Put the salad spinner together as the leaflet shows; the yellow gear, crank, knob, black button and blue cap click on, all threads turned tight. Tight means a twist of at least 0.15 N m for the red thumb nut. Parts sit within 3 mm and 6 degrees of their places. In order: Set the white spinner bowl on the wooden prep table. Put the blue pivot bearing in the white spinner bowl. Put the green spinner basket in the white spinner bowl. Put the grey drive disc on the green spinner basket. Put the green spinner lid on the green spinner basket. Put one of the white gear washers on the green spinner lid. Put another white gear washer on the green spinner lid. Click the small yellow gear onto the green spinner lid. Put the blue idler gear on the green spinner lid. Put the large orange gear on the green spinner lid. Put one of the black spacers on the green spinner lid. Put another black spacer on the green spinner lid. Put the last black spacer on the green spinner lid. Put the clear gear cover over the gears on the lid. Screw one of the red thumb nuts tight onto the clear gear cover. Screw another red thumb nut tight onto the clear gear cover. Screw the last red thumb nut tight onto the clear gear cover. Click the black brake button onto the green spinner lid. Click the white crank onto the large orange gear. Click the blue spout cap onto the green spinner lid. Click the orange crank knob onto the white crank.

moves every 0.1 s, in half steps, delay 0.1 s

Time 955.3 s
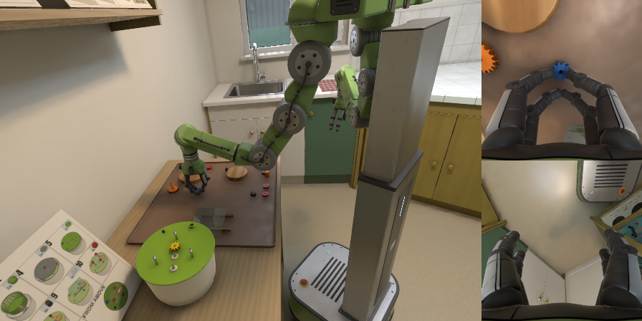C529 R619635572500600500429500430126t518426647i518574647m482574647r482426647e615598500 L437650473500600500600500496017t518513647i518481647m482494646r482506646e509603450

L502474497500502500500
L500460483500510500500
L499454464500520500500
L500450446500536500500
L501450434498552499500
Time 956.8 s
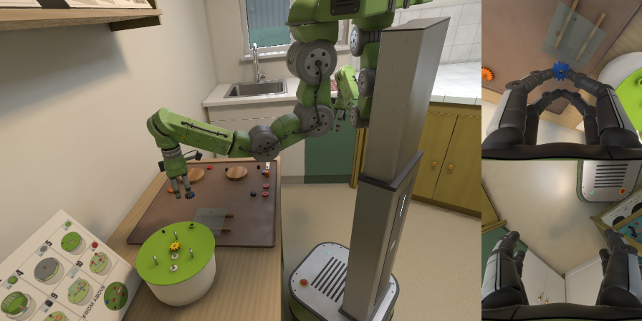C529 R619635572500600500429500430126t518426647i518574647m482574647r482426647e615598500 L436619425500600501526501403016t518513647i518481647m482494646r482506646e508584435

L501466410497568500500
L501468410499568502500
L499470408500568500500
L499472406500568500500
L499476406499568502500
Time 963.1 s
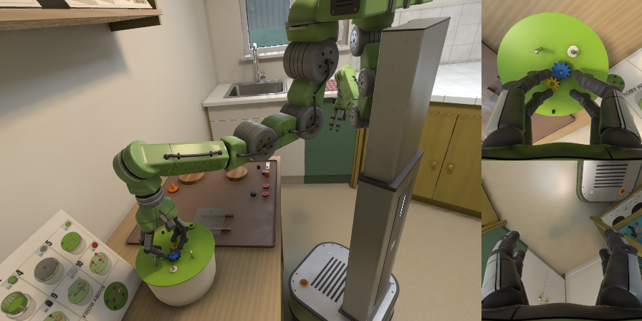C529 R619635572500600500429500430126t518426647i518574647m482574647r482426647e615598500 L438619368500600500423500436030t518523646i518477646m482478647r482522647e502570410

L499466512t500498499i500502499m500503499r500497499
L493458530t500495499i500508498m500508498r500492498
L485464558502500504500t500499500i500502500m500502500r500498500
L477480590505502506500t500497500i500505499m500505499r500495499
L472494611508502506500t500501501i500497501m500496501r500504501
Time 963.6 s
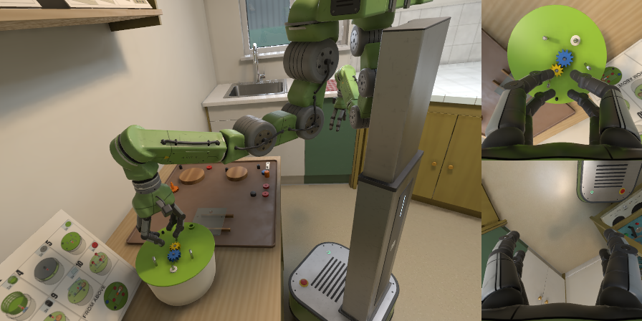C529 R619635572500600500429500430126t518426647i518574647m482574647r482426647e615598500 L437611374499600500423499436022t518520646i518482645m482483646r482517646e501567413

L468504620511502505500
L468510620510502507500i500497501r500504501
L468514620510504507500t500501500
L470516621510504507500
L469518618511502508500
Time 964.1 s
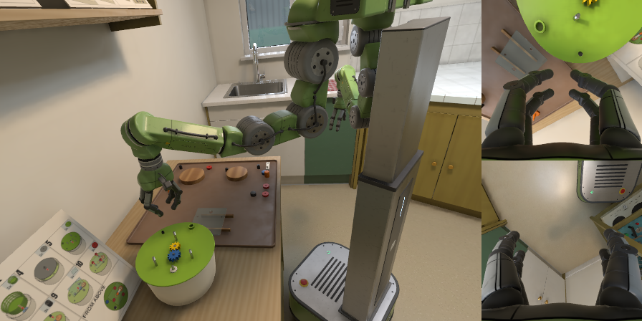C529 R619635572500600500429500430126t518426647i518574647m482574647r482426647e615598500 L428612405494600507421499438025t518520647i518479646m482479646r482521647e502572424

L469520618511502508500
L471522619511502508500
L469524618510502507500
L469526618510502507500
L469528618511504508500
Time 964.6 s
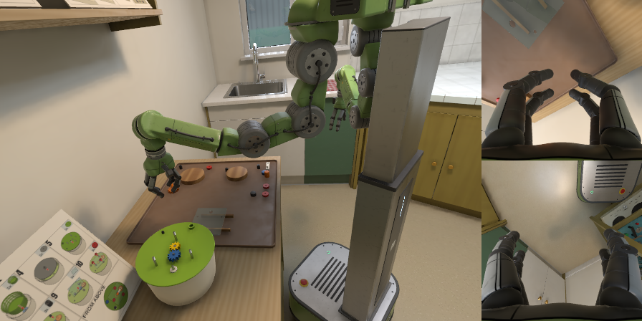C529 R619635572500600500429500430126t518426647i518574647m482574647r482426647e615598500 L419618436488598515420500440026t518521647i518479646m482479646r482521647e499579434

L469528615511504508500
L469530615511502508500
L469534615510502510500
L472538608510502510500
L475536596510502507500
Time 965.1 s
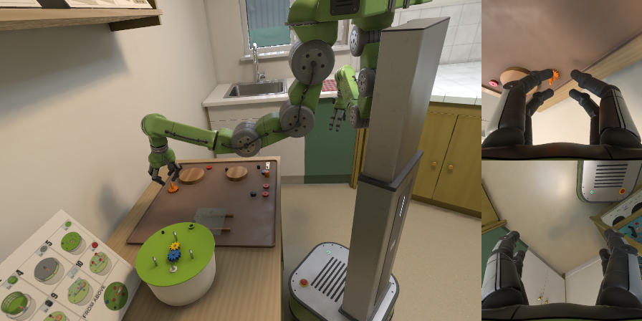C529 R619635572500600500429500430126t518426647i518574647m482574647r482426647e615598500 L410627467483596524419500442026t518521647i518479646m482479646r482521647e495584444

L478534578506500505500
L482532559
L490528537
L497522518
L498512506
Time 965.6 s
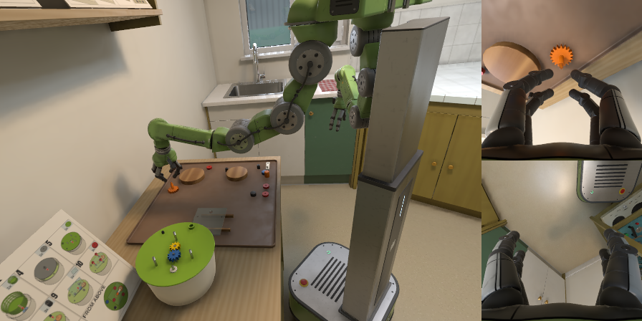C529 R619635572500600500429500430126t518426647i518574647m482574647r482426647e615598500 L404636486481594527418500443026t518521647i518479646m482479646r482521647e491584451

hold
hold
hold
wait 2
L503508500
L503520500
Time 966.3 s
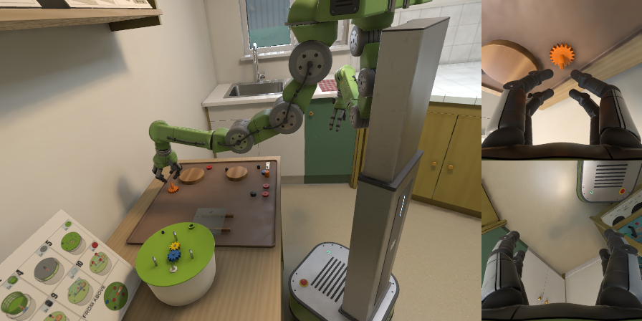C529 R619635572500600500429500430126t518426647i518574647m482574647r482426647e615598500 L404638487480594528418500442026t518521647i518479646m482479646r482521647e491584452

L503528500502500501500
L501530498
L503524500
L503514500
L503504500
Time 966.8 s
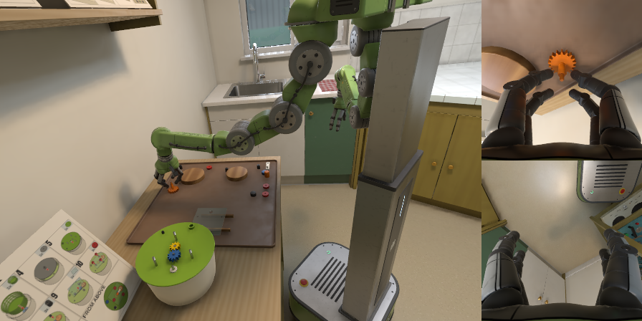C529 R619635572500600500429500430126t518426647i518574647m482574647r482426647e615598500 L404645487480594528418500442026t518521647i518479646m482479646r482521647e491586452

hold
hold
Lt500497500i500502500m500502500r500497500
Lt500495500i500504500m500505500r500495500
Lt500495500i500504500r500495500
Lt500495500i500504500m500505500r500495500
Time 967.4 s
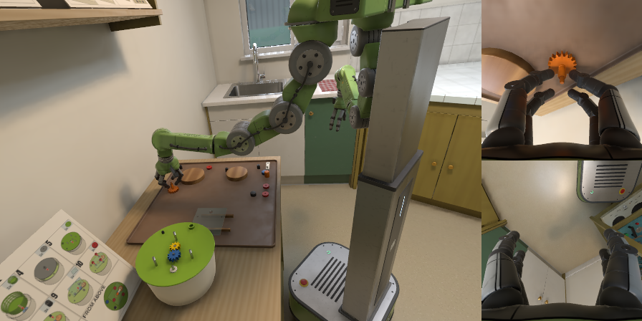C529 R619635572500600500429500430126t518426647i518574647m482574647r482426647e615598500 L404645487480594528418500442020t518517647i518481646m482482646r482518647e492586451

Lt500495500i500504500m500505500r500495500
Lt500495500i500504500m500505500r500495500
Lt500495500i500505500m500505500r500495500
Lt500495500i500505500m500505500r500495500
Lt500501500i500499500m500505500r500495500
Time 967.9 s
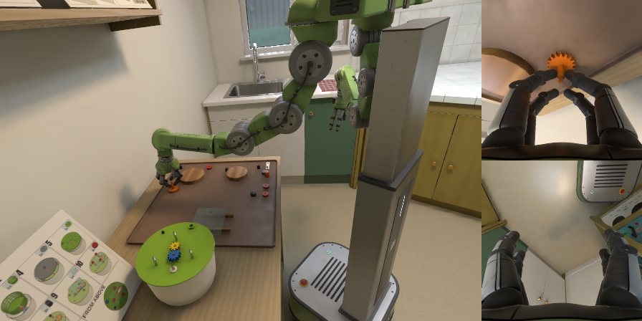C529 R619635572500600500429500430126t518426647i518574647m482574647r482426647e615598500 L404645487480594528418500442009t518511647i518486647m482489647r482511647e492586451

Lt500501499i500500499m500505500r500494500
Li500500499m500505500
Lt500493498i500508498m500504498r500495497
Lt500489496i500513495m500510494r500490494
Lt500487495i500517493m500514492r500486492
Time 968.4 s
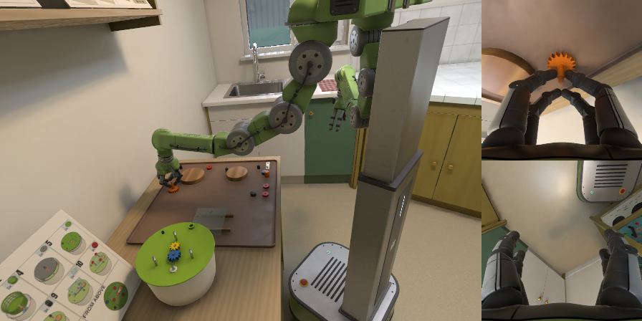C529 R619635572500600500429500430126t518426647i518574647m482574647r482426647e615598500 L404645487480594528418500442008t518510646i518486647m482493647r482506647e492586452

Li500517493m500513493
hold
Lt500490496
hold
hold
L501486498
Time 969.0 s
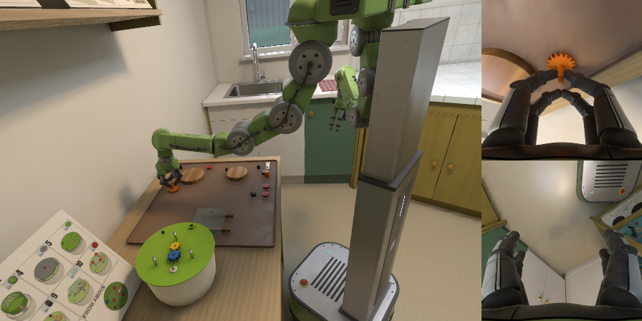C529 R619635572500600500429500430126t518426647i518574647m482574647r482426647e615598500 L404645487480594528418500442006t518509647i518487646m482494645r482505646e492586451

L502474494
L508460476
L514454453500498500500
L519446425500494500500
L525442404500490500500
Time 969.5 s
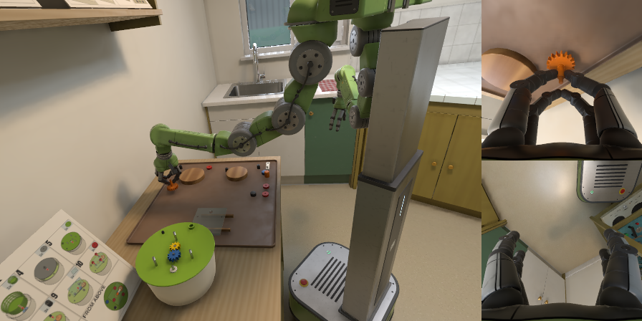C529 R619635572500600500429500430126t518426647i518574647m482574647r482426647e615598500 L405638482479594528419500442006t518510647i518487646m482494645r482505646e493586449

L529442388498486499500
L530444379500486497500
L530448376500486497500
L530452373500486497500
L530454373498486499500
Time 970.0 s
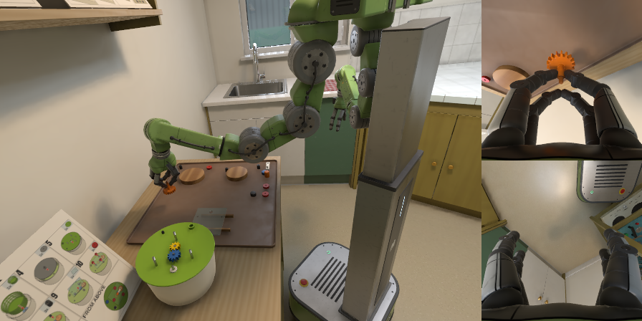C529 R619635572500600500429500430126t518426647i518574647m482574647r482426647e615598500 L412624454476594526426500433006t518510647i518487646m482494645r482505646e501587439

L531456372498486499500
L534458371498486499500
L532458370500486497500
L532460370500486497500
L532462370498486499500
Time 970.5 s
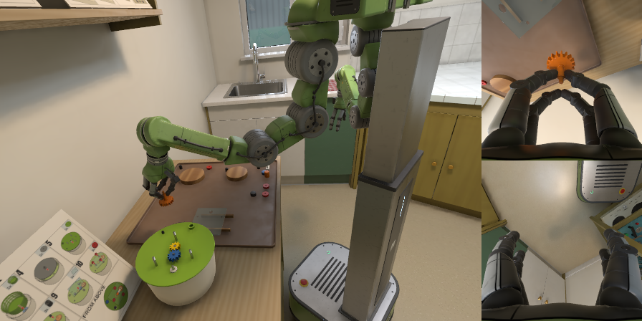C529 R619635572500600500429500430126t518426647i518574647m482574647r482426647e615598500 L420613421474594523435500424006t518510647i518487646m482494645r482505646e504584427

L533468369498486499500t500488495
L533470369498486499500
L533474369498486499500
L532480370500486500500
L529490381500488500500
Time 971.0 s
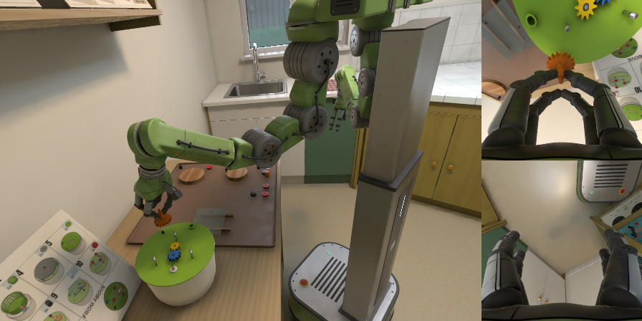C529 R619635572500600500429500430126t518426647i518574647m482574647r482426647e615598500 L428605388471594519445500417006t518509647i518487646m482494645r482505646e505578413

L527498394498490499500
L523510420
L516518443
L509522470
L504518488
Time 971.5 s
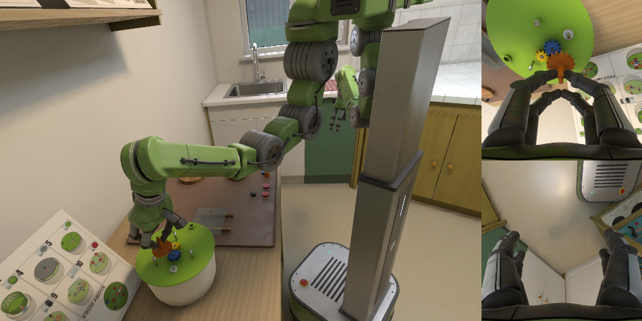C529 R619635572500600500429500430126t518426647i518574647m482574647r482426647e615598500 L434607363471594518450501413006t518509647i518487646m482494645r482505646e505573401

L503510500
hold
L503498500499498502500
hold
hold
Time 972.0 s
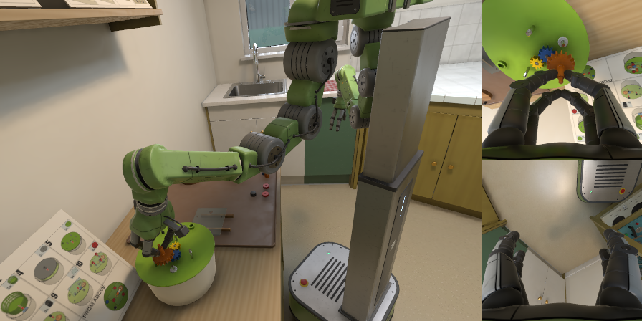C529 R619635572500600500429500430126t518426647i518574647m482574647r482426647e615598500 L434609361470594517451500413006t518509647i518487646m482494645r482505646e505575401

hold
hold
L502498504
Li500515494
hold
hold
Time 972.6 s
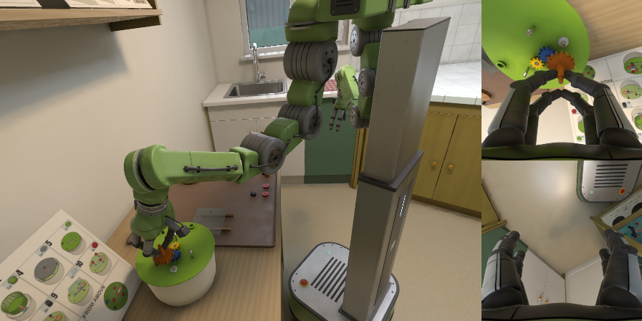C529 R619635572500600500429500430126t518426647i518574647m482574647r482426647e615598500 L434609361470594517451500413006t518509647i518487647m482494645r482505646e506575401

hold
L502498501
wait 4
L506498499
L509498494500498500500
L512498494500496500500
L512498494500496500500
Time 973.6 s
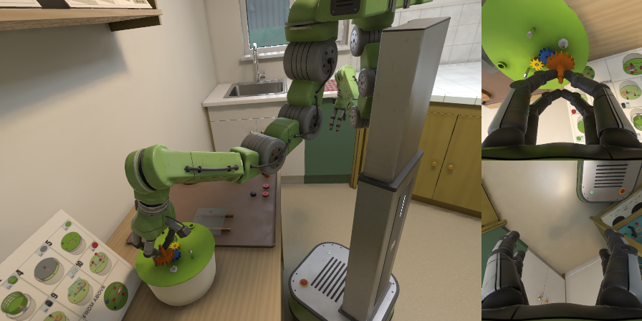C529 R619635572500600500429500430126t518426647i518574647m482574647r482426647e615598500 L435609361470594517452500412006t518509647i518487647m482494645r482505646e506575401

L512498494500494500500
L510500493500494500500
L510500493500494500500
L510500493500494500500
L512500494500494500500
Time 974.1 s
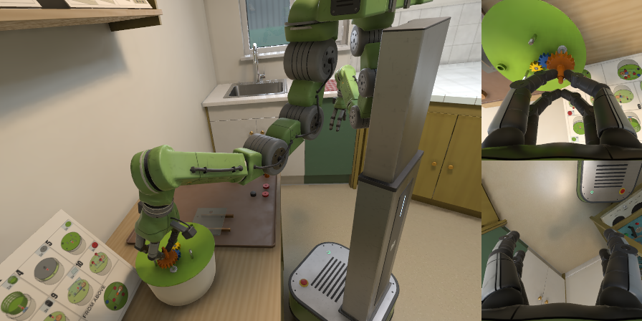C529 R619635572500600500429500430126t518426647i518574647m482574647r482426647e615598500 L437609359469594515456500410006t518509647i518487647m482494645r482505646e507576401

L511500495500494500500
L509498494500494500500
L508498496500492500500
L507500497500492500500
L506500499500492500500
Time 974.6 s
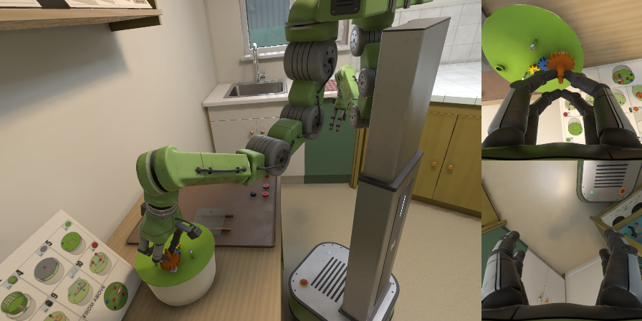C529 R619635572500600500429500430126t518426647i518574647m482574647r482426647e615598500 L439610357468594513462500407006t518509647i518487647m482494645r482505646e509577401

L503500500500494500500
L503504500
L502506501
L502506501
L502506501
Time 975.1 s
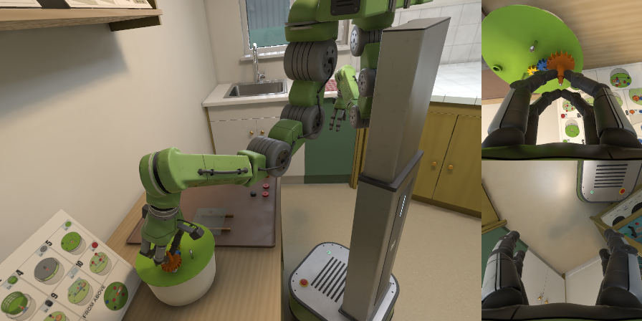C529 R619635572500600500429500430126t518426647i518574647m482574647r482426647e615598500 L439611357468594512465500406006t518509647i518487647m482494645r482505646e509578401

L502506501
L502506501
hold
L503500500
hold
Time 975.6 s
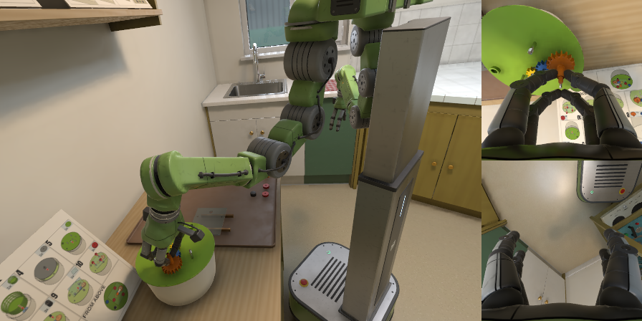C529 R619635572500600500429500430126t518426647i518574647m482574647r482426647e615598500 L439613357468594512465500406006t518509647i518487647m482494645r482505646e510579402

L503498500
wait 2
L502502501
L500504503
L500506503
L503504502
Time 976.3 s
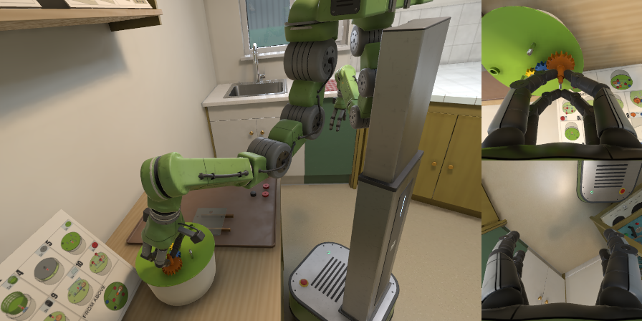C529 R619635572500600500429500430126t518426647i518574647m482574647r482426647e615598500 L439613356468594512465500406006t518509647i518487647m482494645r482505646e510579402

hold
L503498500
hold
hold
L502500501
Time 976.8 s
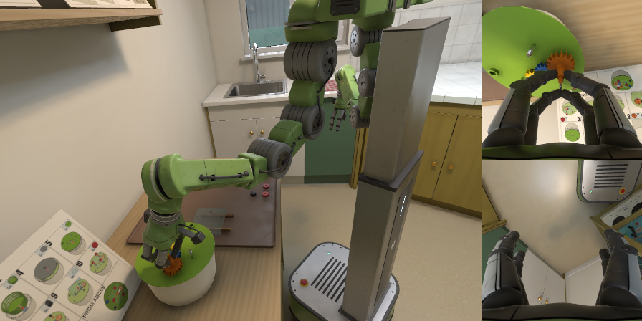C529 R619635572500600500429500430126t518426647i518574647m482574647r482426647e615598500 L439614356468594512465500406006t518509647i518487647m482494645r482505646e510580402

L502504501
L502504501
L502504501t500491496i500512496m500509496r500490496
Lt500497499i500504499m500503499r500497499
Lt500501500i500499500m500499500r500501500
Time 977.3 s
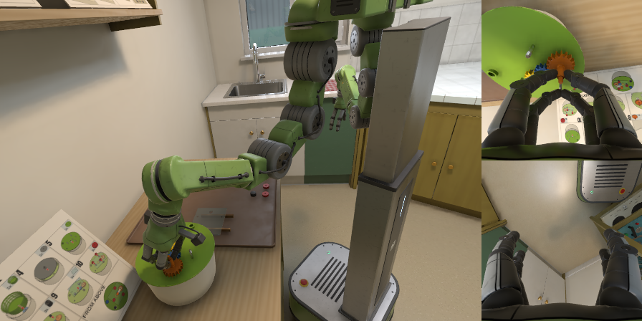C529 R619635572500600500429500430126t518426647i518574647m482574647r482426647e615598500 L439615356468594512465500406006t518509647i518487647m482494646r482505646e510580402

Lt500501500m500499500r500501500
Lt500502500i500499500m500498500r500502500
Lt500502500i500498500m500498500r500502500
Lt500506500i500495500m500494500r500507500
Lt500507499i500493499m500491500r500510500
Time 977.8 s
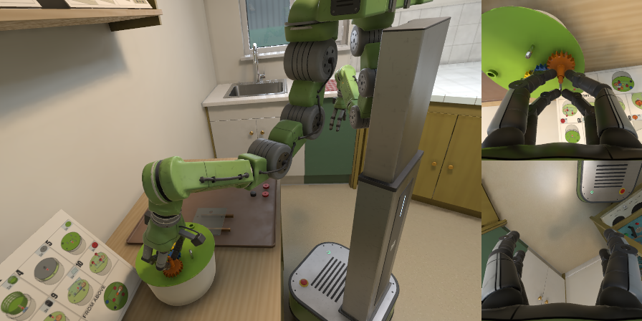C529 R619635572500600500429500430126t518426647i518574647m482574647r482426647e615598500 L439615356468594512465500406012t518512647i518484647m482491646r482508646e510580402

Li500496499m500491500r500509500
Li500499500
L502496501t500501500i500502500r500503500
L502484501
L502470504499498502500t500502500i500500499m500498500r500503500
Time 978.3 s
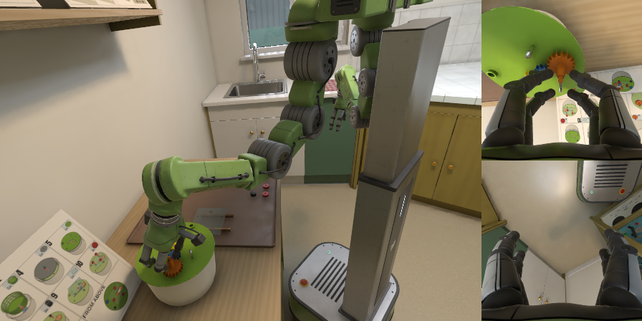C529 R619635572500600500429500430126t518426647i518574647m482574647r482426647e615598500 L439615356468594512465500406023t518519646i518480647m482482646r482518646e510580402

L498454513i500499500
L489450532500500500500
L474462567498502496500
L464484602497504493500e483498547
L458500623497506493500e485506558
